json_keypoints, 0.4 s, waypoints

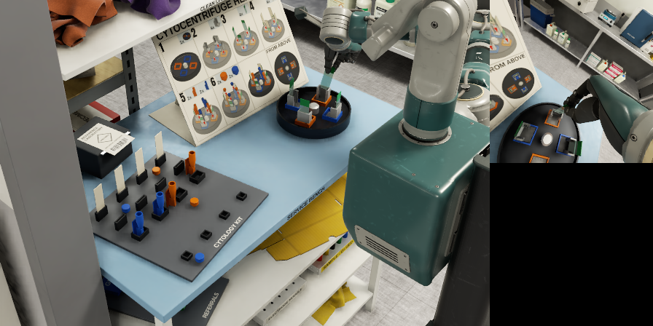R 563 -472 125, 21 2 -98, 17 -99 2, 0, tips 15 38 124, 23 49 125, 6 51 125, -10 43 57, -22 41 52. Base. Camera -343 834 1113, 52 -56 -64, -74 -68 0
{"arm": {"points": [537.8, -474.0, 242.4, 561.8, -462.0, 125.1, 565.2, -481.7, 125.4], "thumb": [15.0, 37.9, 124.3], "index": [23.2, 49.4, 125.3], "middle": [6.1, 51.2, 125.2], "ring": [-9.8, 42.7, 57.2], "little": [-21.6, 41.0, 52.1]}, "base": [0.0, 0.0, 0.000]}

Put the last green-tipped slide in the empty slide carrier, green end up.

{"arm": {"points": [557.2, -468.3, 236.8, 568.9, -459.4, 117.3, 572.3, -479.1, 117.8], "thumb": [16.2, 46.4, 122.1], "index": [23.3, 49.7, 125.1], "middle": [5.7, 48.1, 123.4], "ring": [-9.9, 42.1, 57.4], "little": [-21.0, 40.5, 52.4]}, "base": [0.0, -0.1, 0.000]}
